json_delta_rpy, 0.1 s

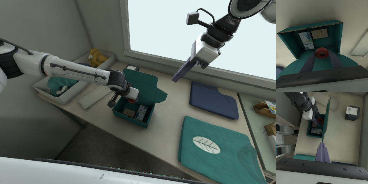R 475 -118 310, 10 29 -95, 96 -29 1, 0. L 495 89 106, 39 -12 -91, 29 96 0, 56. Base. Head 7 49. Camera 147 10 574, 66 8 -75, 12 -99 0

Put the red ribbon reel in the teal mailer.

{"left": {"position": {"x": -0.2, "y": 0.3, "z": -8.7}, "grip": 0.39}}
